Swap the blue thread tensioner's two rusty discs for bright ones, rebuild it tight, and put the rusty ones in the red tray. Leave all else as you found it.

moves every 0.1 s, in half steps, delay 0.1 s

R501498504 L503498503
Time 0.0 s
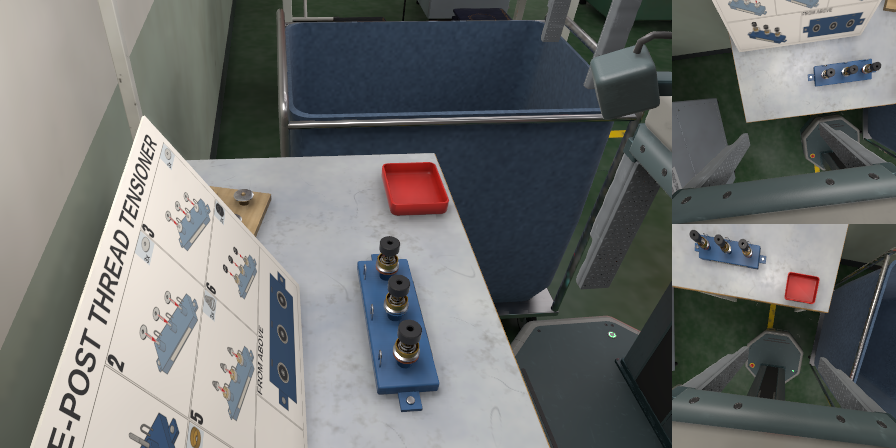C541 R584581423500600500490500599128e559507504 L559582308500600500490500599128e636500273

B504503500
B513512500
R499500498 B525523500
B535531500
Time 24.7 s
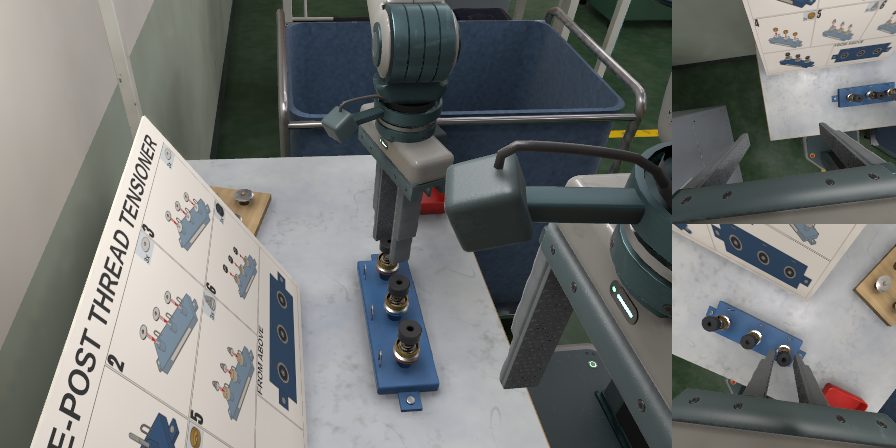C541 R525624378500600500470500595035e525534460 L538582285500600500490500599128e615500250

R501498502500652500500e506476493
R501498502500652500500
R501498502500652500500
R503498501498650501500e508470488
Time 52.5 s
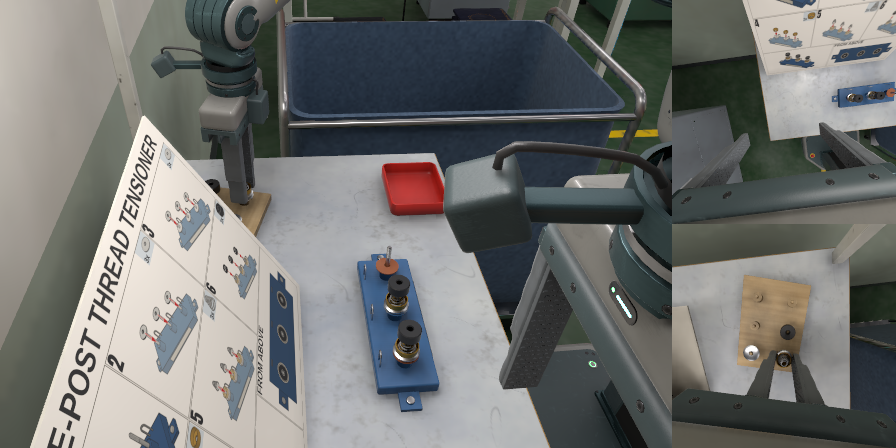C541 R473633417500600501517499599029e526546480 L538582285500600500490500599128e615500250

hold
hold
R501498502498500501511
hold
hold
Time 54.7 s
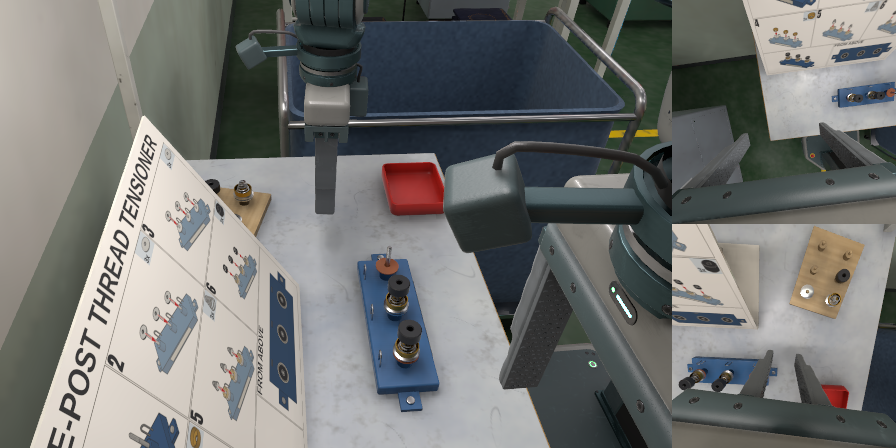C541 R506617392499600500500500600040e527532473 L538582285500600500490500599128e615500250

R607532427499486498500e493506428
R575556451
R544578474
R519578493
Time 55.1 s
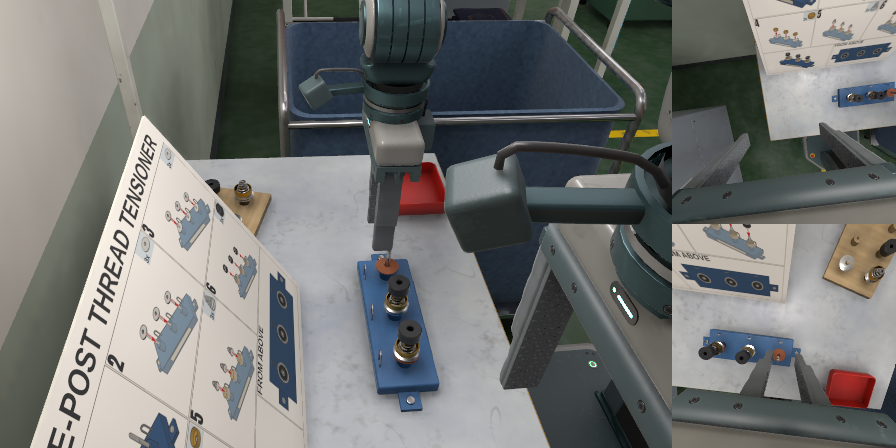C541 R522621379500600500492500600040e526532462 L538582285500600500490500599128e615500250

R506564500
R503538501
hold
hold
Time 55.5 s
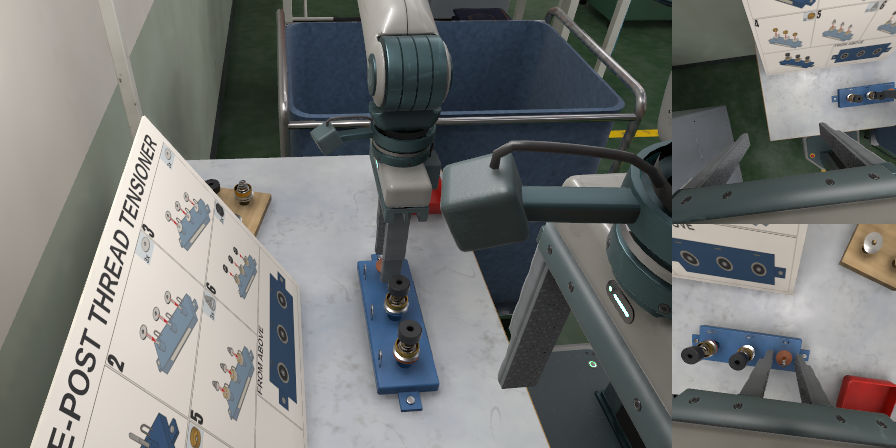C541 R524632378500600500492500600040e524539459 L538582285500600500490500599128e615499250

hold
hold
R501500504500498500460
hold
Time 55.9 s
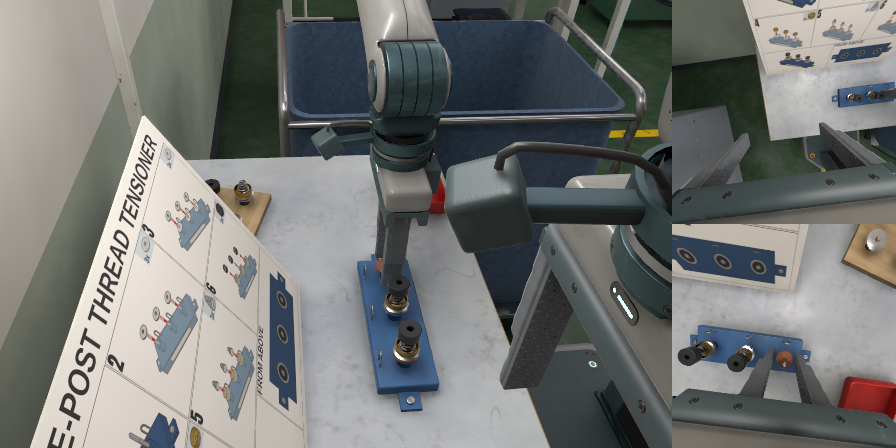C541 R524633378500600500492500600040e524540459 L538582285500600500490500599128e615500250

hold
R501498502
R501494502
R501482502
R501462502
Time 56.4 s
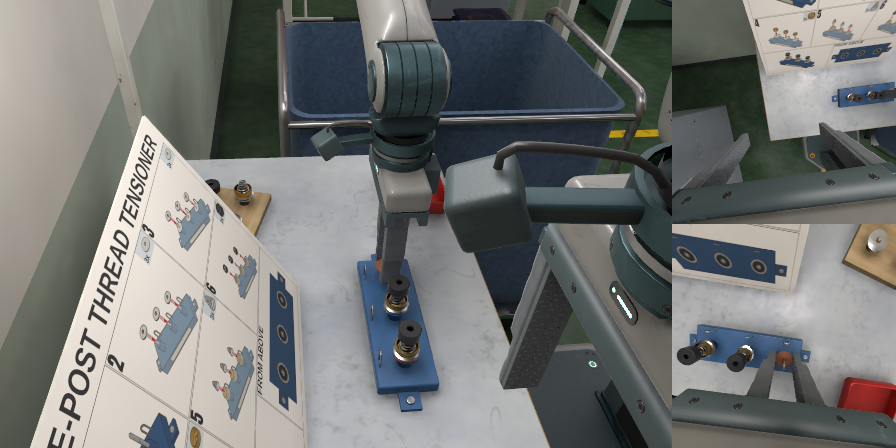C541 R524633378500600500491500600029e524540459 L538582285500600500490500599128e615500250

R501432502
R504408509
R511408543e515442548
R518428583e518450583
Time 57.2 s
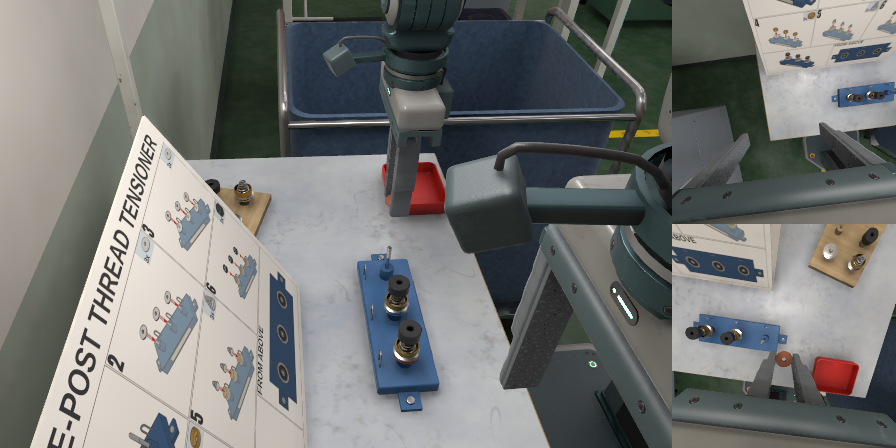C541 R527616393500600499491500600029e529528477 L538582285500600500490500599128e615500250

R530528641e538522633
R530542635e540532628
R525556613e534540601
R520564587
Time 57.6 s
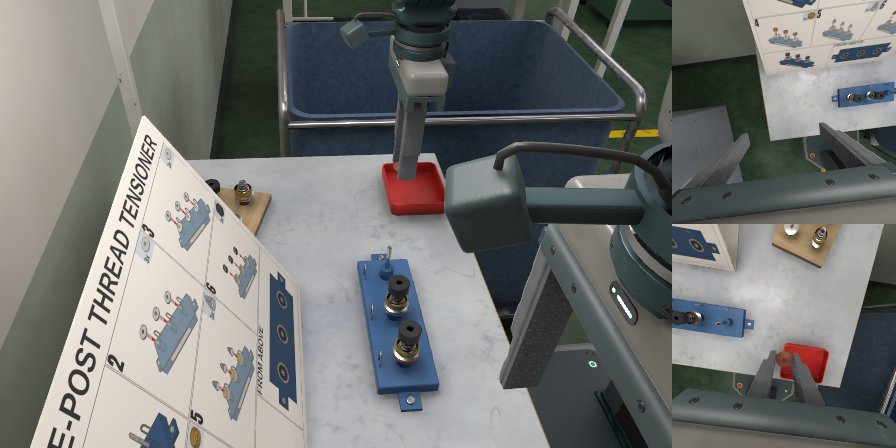C541 R532619416500600499491501600029e535530498 L538582285500600500490500599128e615500250

R513560555
R507550529
R503532512
hold
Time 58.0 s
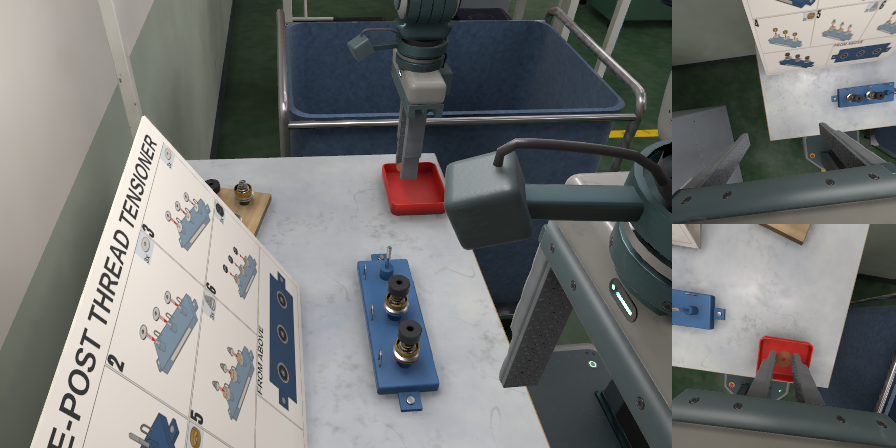C541 R535629427501600500491500600029e538537508 L538582285500600500490500599128e615500250

hold
R503500501
hold
hold
R501516502
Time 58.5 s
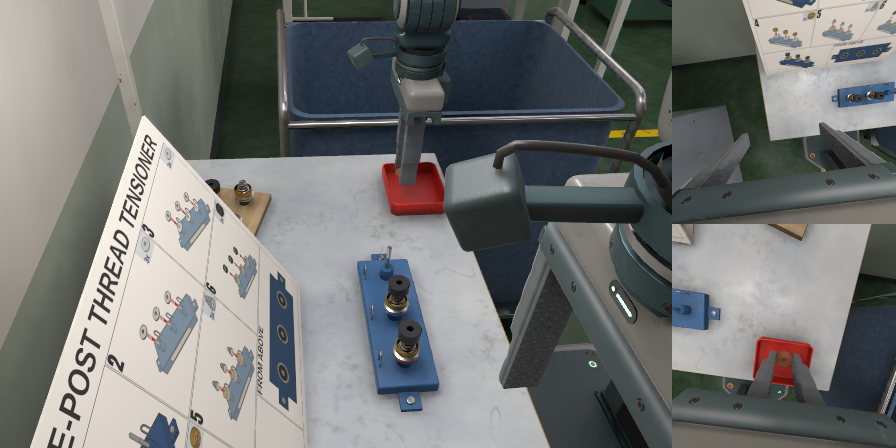C541 R535631427500600500491500600029e538538508 L538582285500600500490500599128e615500250

R498532501
R499544503
R498542501
R501530502
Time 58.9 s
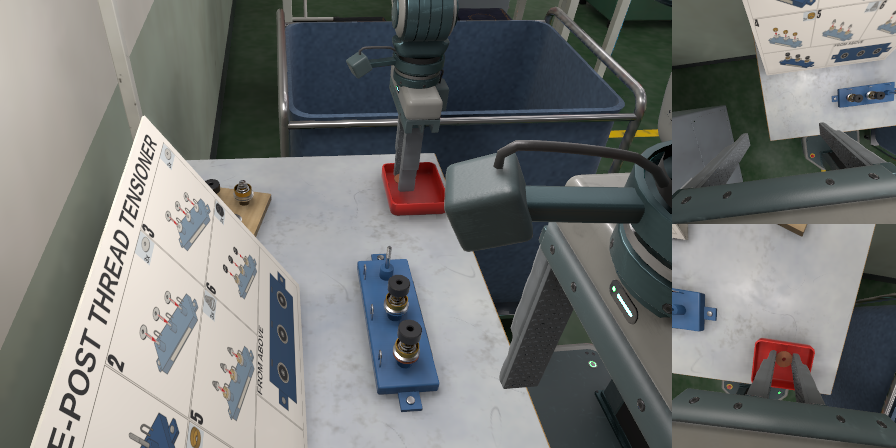C541 R534635427501600500491500600029e537541508 L538582285500600500490500599128e615500250

R501516502499500503500
hold
hold
hold
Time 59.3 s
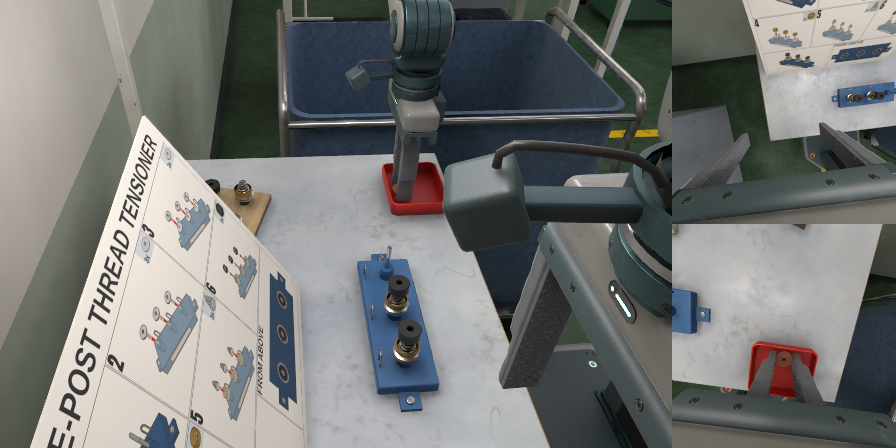C541 R534639427500600500491500600029e537544508 L538582285500600500490500599128e615500250

hold
R503498501500502500510
R503498501500500500508
hold
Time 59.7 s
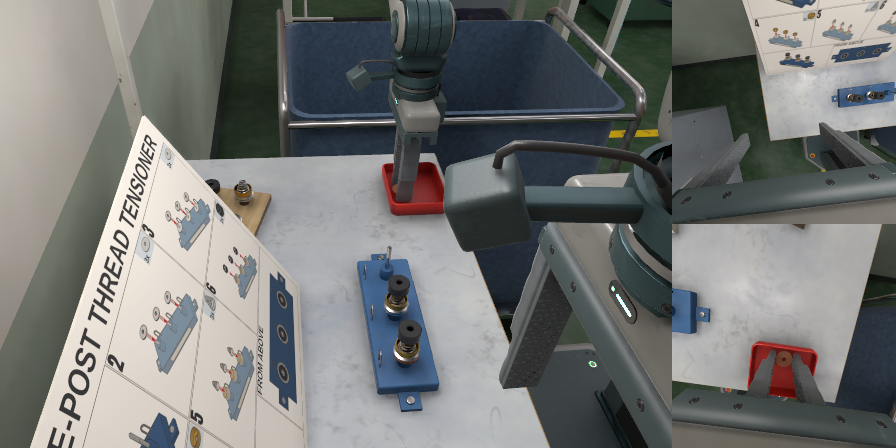C541 R534639427500600500491500600039e537544508 L538582285500600500490500599128e615500250

R501498502500500500500
R501484502
R501458502e506472504
R487432499500502500500e508454499
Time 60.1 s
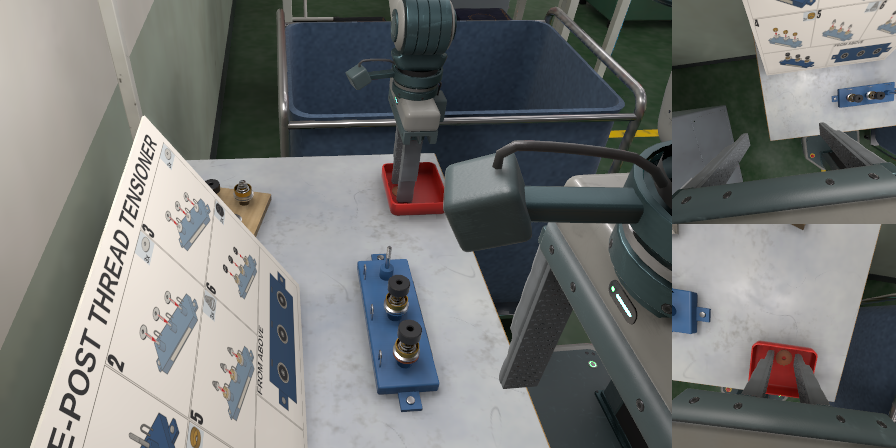C541 R534638427500600500491500600037e537544508 L538582285500600500490500599128e615500250

R458414493500508500500e508446499
R423416485500512500500e502450484
R395430479500514500500
R375450477500514500500
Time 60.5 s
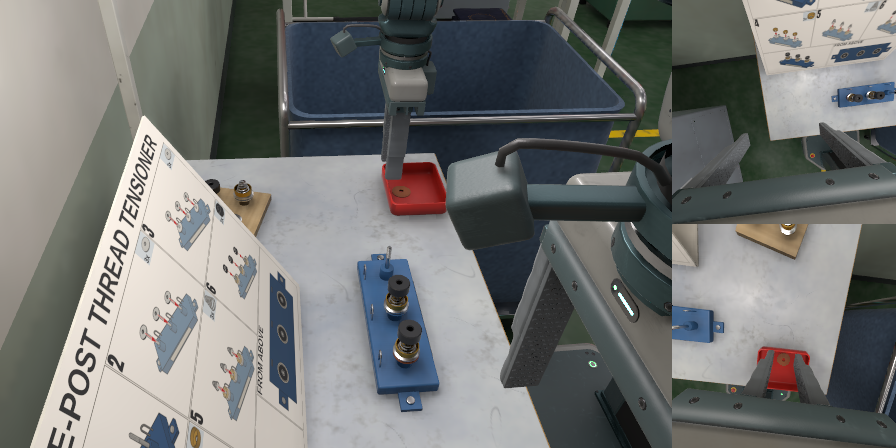C541 R527626426500600500495500600037e538536508 L539582285500600500490500599128e615500250

R365464474500516500500
R360476474500516500500
R359486474500516500500e470508435
R357492475499516503500e470510430
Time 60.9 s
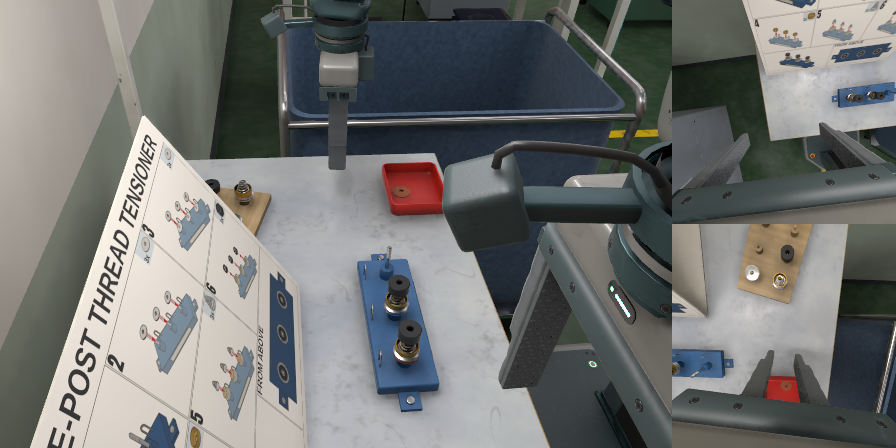C541 R505620422501600500504500600037e535534501 L538582285500600500490500599128e615500250

R357500475499516503500
R366508478500514504500
R382514480501514502500
R410522484
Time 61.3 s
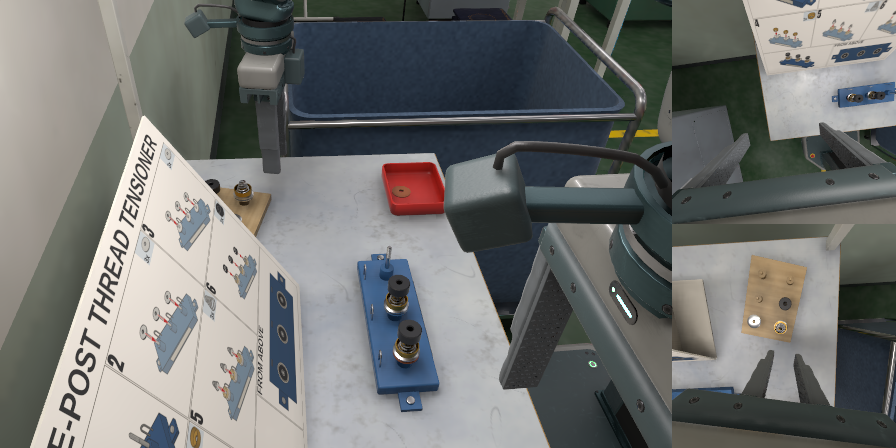C541 R483620418501600500512500599037e530537490 L538582285500600500490500599128e615500250

R442528491501508504500
R471526497500504504500
R487518501
hold
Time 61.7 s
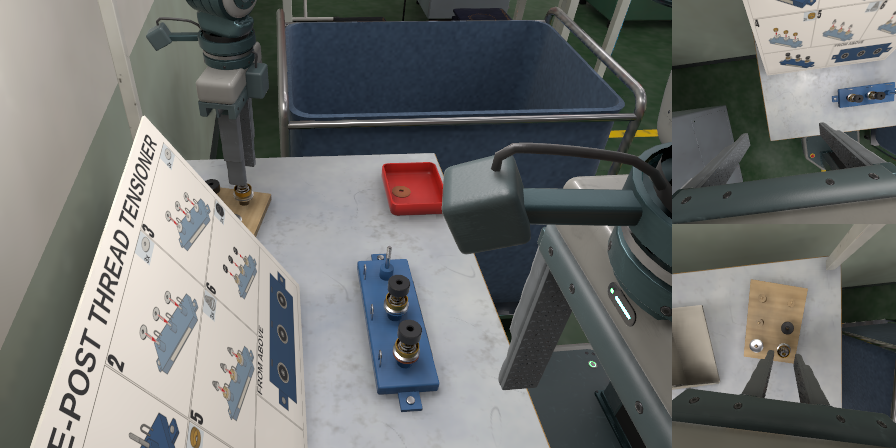C541 R473624417501600500516500599037e527541481 L538582285500600500490500599128e615500250

R501502502
hold
hold
R501512502
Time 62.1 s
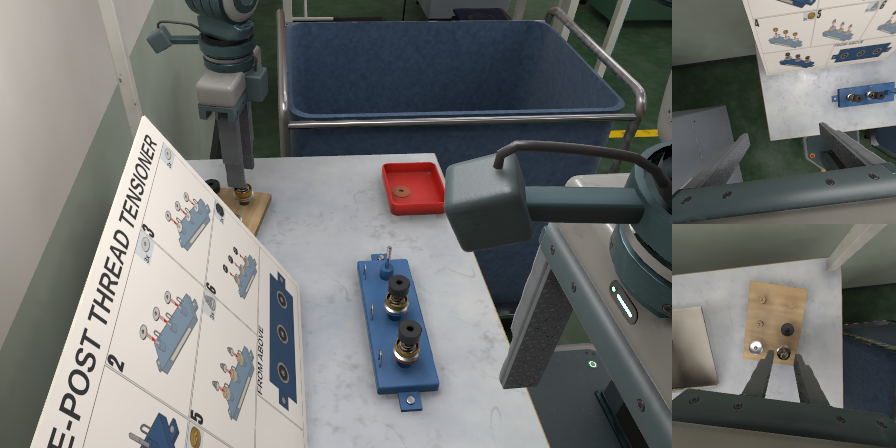C541 R473625417500600500516500599037e527542481 L538582285500600500490500599128e615500250

R501526502
R501544502
R501554502
R503550503
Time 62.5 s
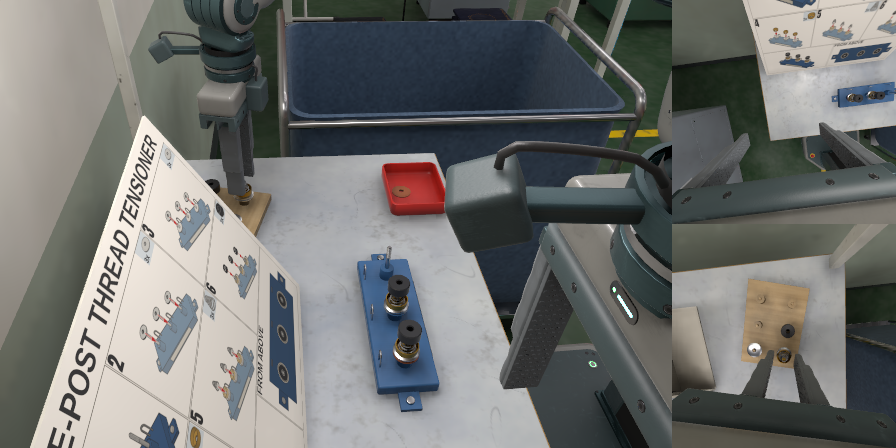C541 R472630417500600500516500599037e526544481 L538582285500600500490500599128e615500250

R503540501
R503524501
hold
hold
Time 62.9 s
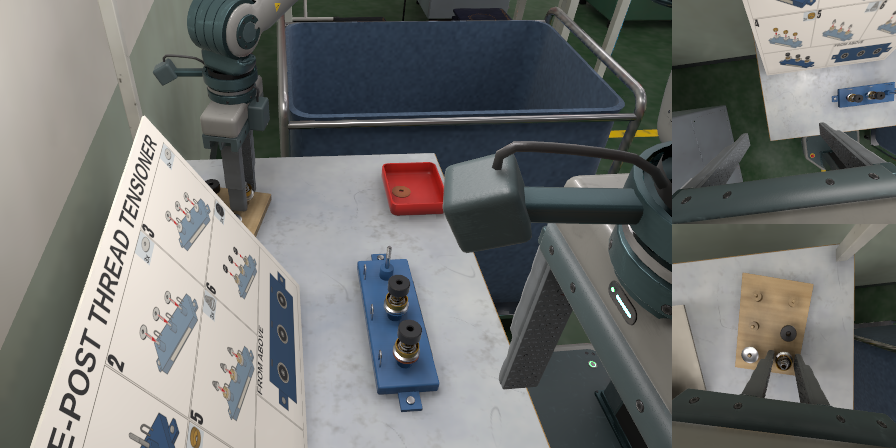C541 R472636417500600500516500599037e526548481 L538582285500600500490500599128e615500250

hold
hold
R503498501500500500463
hold
hold
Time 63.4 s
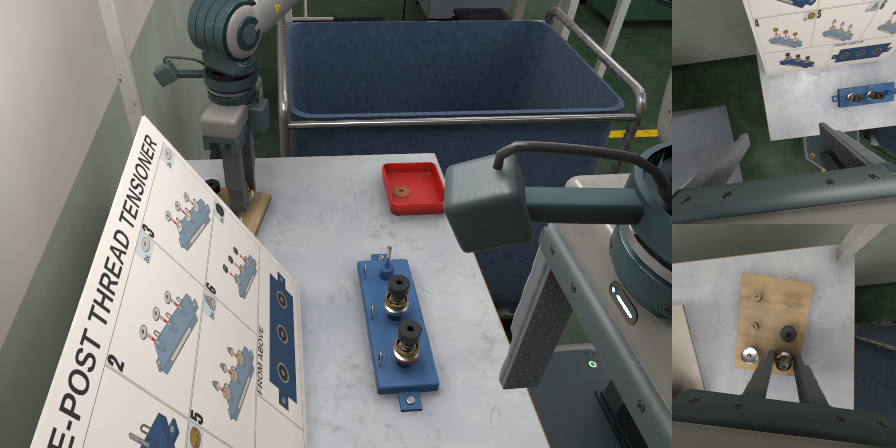C541 R472636417500600500516500599029e526548481 L538582285500600500490500599128e615500250

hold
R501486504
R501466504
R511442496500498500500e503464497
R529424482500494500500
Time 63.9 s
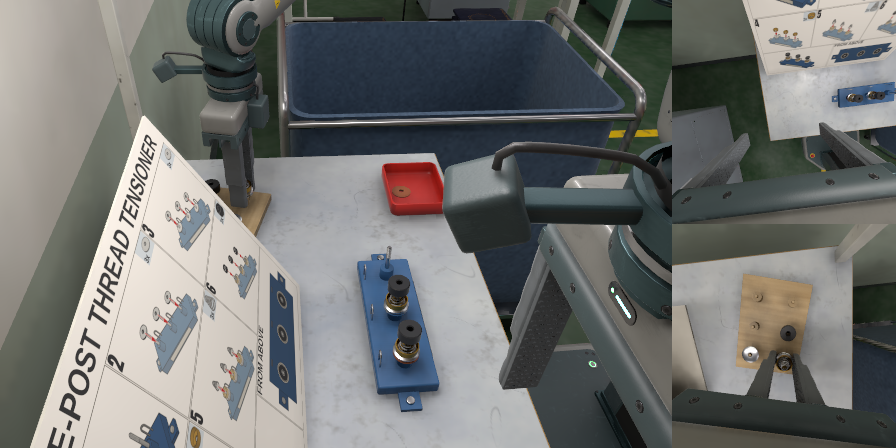C541 R472634417500600500516500599029e526547481 L538582285500600500490500599128e615500250

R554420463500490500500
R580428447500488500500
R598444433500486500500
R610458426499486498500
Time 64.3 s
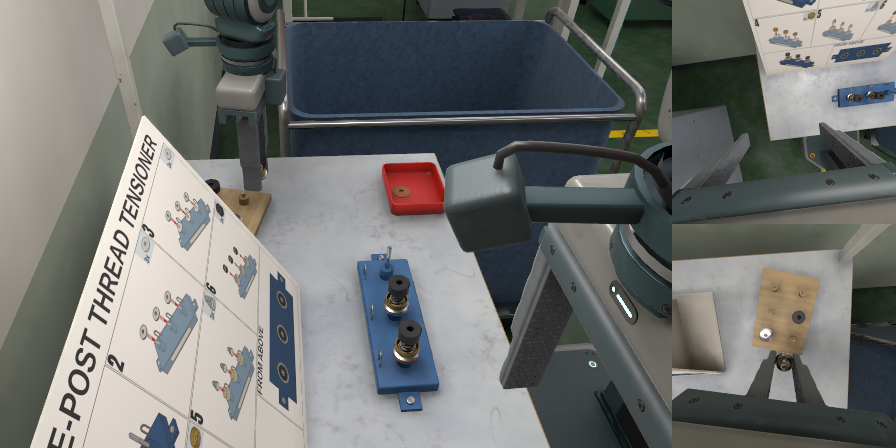C541 R481622410499600500511500599029e527539481 L538582285500600500490500599128e615500250

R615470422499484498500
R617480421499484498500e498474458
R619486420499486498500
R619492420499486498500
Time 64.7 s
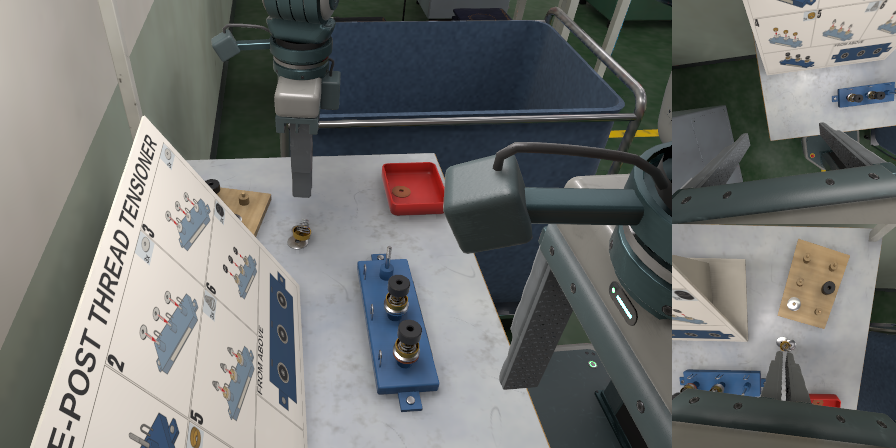C541 R498618397499600500503500600000e527534477 L538582285500600500490500599128e615500250

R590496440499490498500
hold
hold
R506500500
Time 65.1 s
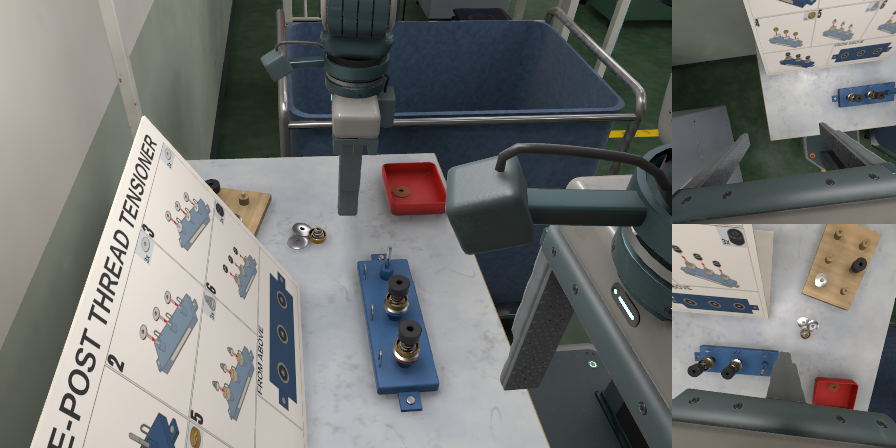C541 R511617388499600500498500600000e527531470 L539582285500600500490500599128e615500250

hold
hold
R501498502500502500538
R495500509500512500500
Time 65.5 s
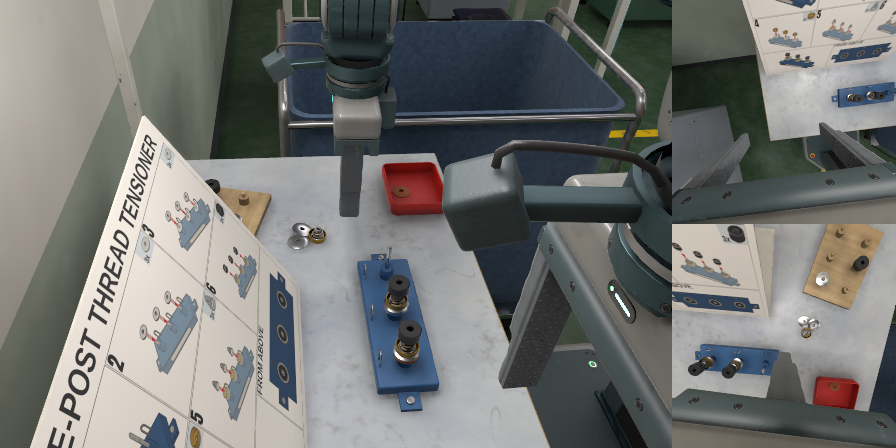C541 R511617388500600500498500600000e527531470 L538582285500600500490500599128e615500250

R488504518500528500500
R474512532500552500500
R464518544500574500500
R452524553500594500500
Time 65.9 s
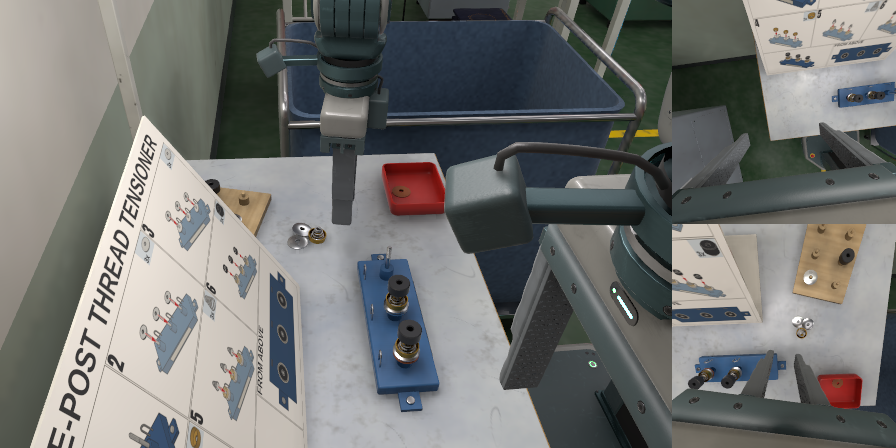C541 R509618390500600500515500599038e527531471 L538582285500600500490500599128e615500250

R448528559500606500500e504506531
R445536563500614500500
R448542559501614502500
R457548549501608502500
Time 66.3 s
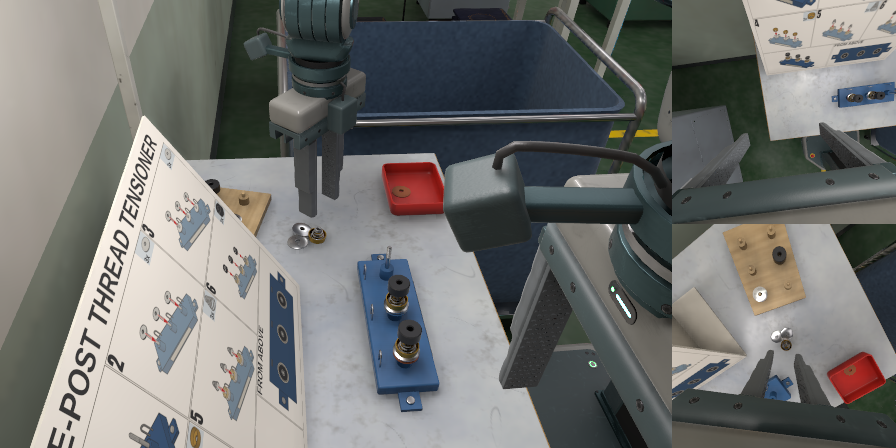C541 R501623399500600500567500574038e527533476 L538582285500600500490500599128e615500250

R467554537501596502500
R481554523500566500500
R493550514500538500500
R499538507
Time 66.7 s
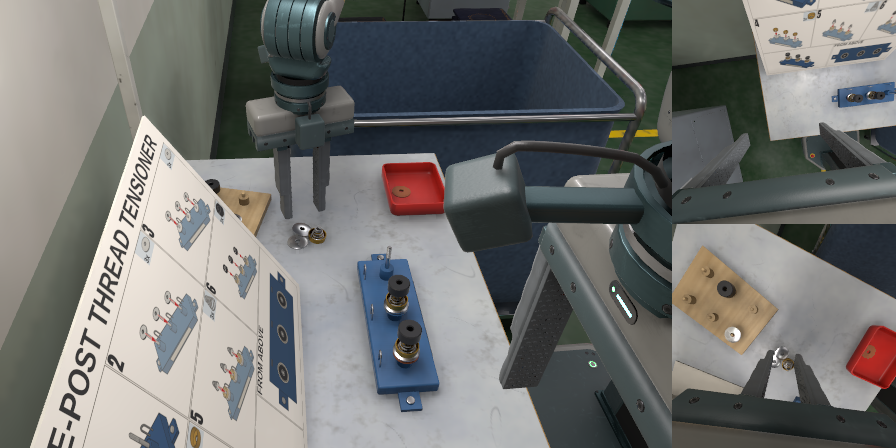C541 R495632405501600500594499534038e527536479 L538582285500600500490500599128e615500250

R501528504499504503500
hold
R503508501
hold
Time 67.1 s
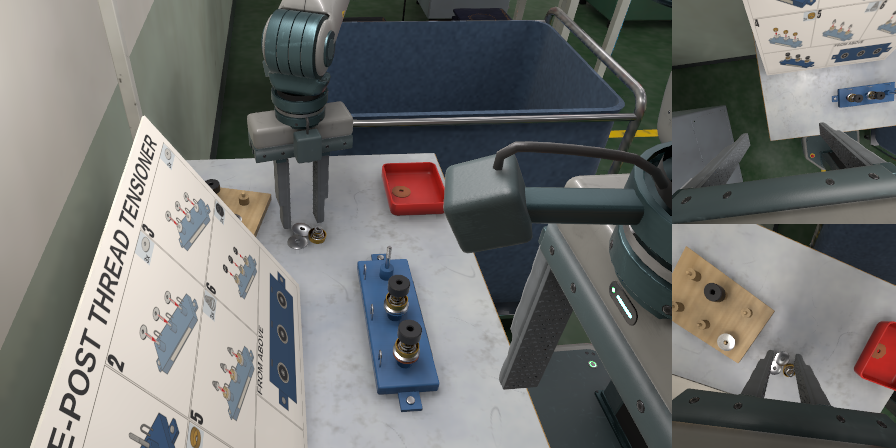C541 R495637405500600500595500531038e527539479 L538582285500600500490500599128e615500250

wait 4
R501500502
R499502503
R499506503
R499508503
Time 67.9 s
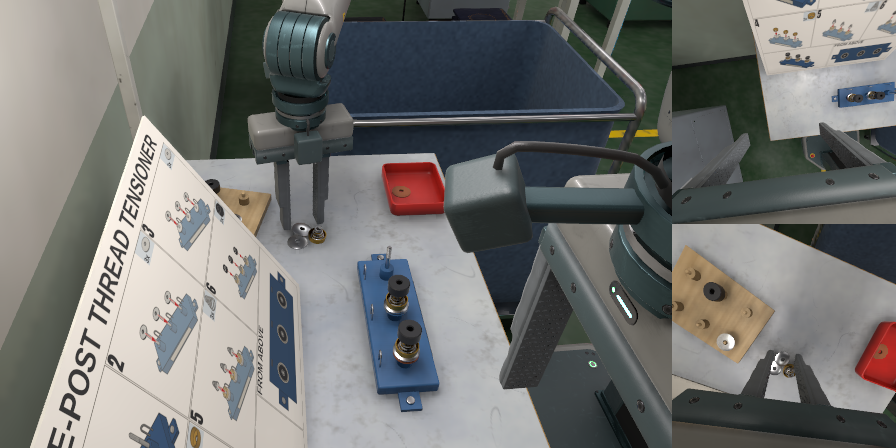C541 R495637405500600500595500531038e527540479 L538582285500600500490500599128e615500250

R501510502
R501510502
R503508501
R503508501
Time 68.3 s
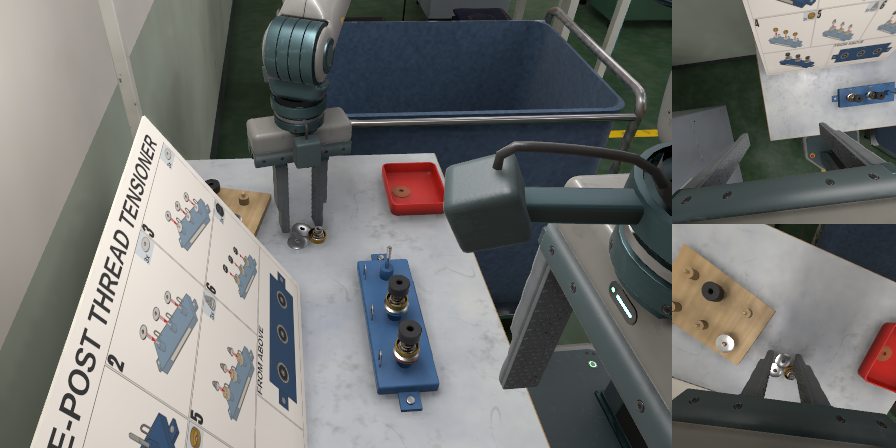C541 R495639405500600500595500531038e526541479 L538582285500600500490500599128e615500250

R503506501
hold
hold
R501500502
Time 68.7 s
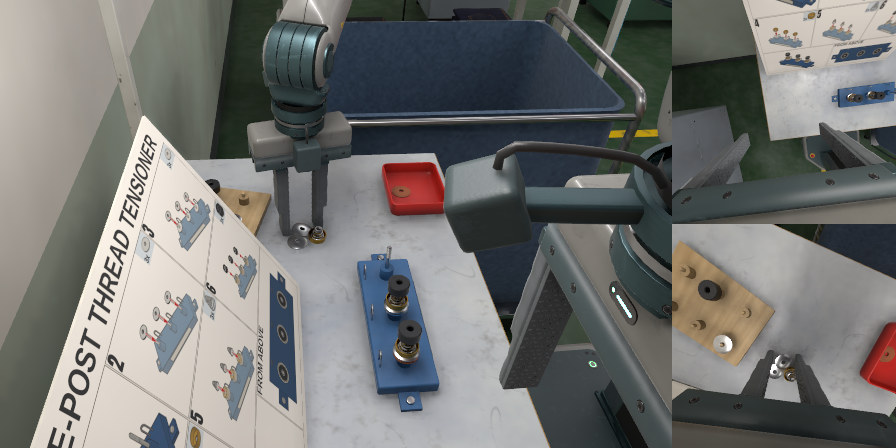C541 R495640405500600500595500531038e526542479 L538582285500600500490500599128e615500250

hold
hold
R501498502500500500462
hold
hold
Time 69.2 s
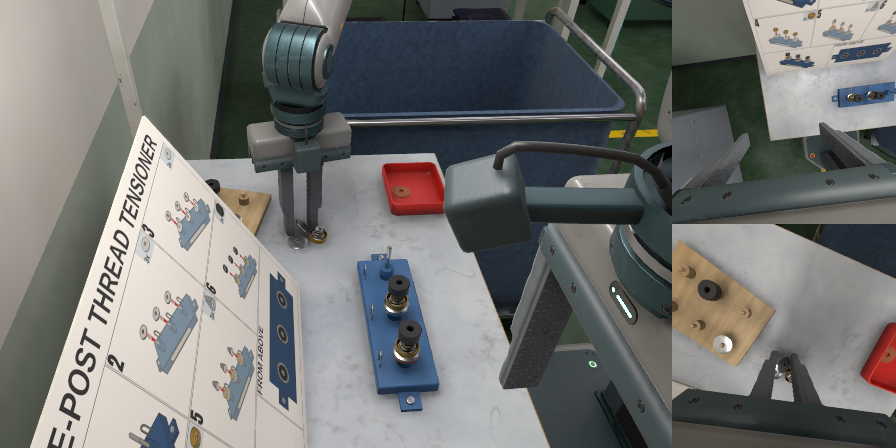C541 R495640405500600500595500531006e526542479 L538582285500600500490500599128e615500250

R503498503
R501498504
R501498508e500498500
R499496509e500498500
R498494512e501496502
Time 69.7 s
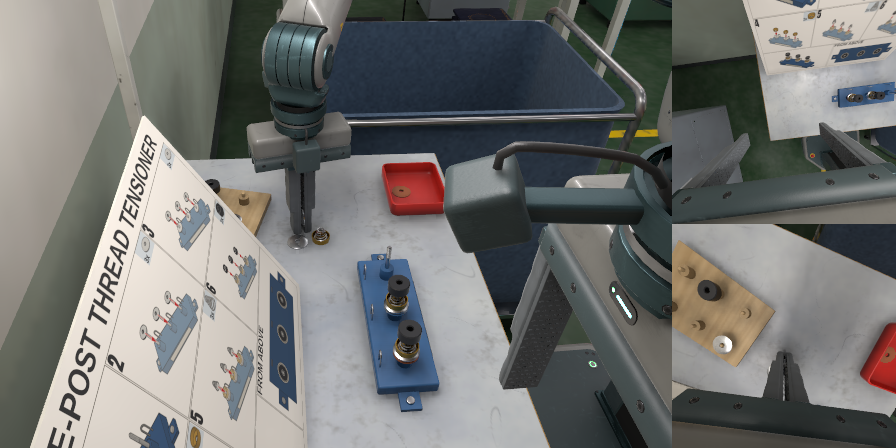C541 R495640405500600500595500531004e526542479 L538582285500600500490500599128e615500250

R499490509
R501482508
R502472506
R501458504
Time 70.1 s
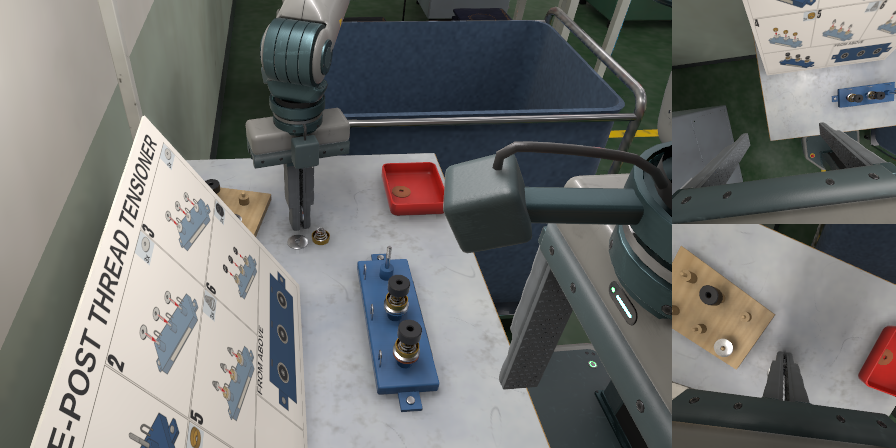C541 R494639407500600500595500531004e526540480 L538582285500600500490500599128e615500250

R509436494500482500500
R519412484500450500500
R541402462500420500500
R564408440500398500500e504456466
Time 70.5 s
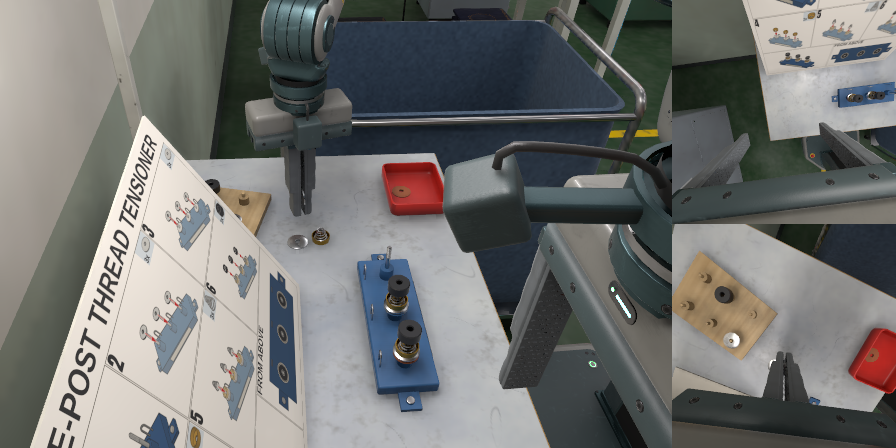C541 R495631406499600500592501539004e528536481 L538582285500600500490500599128e615500250

R587428420502388499500e499464449
R599448409502384499500e495476433
R602470405502388499500e492490426
R596488410499396498500e491502428
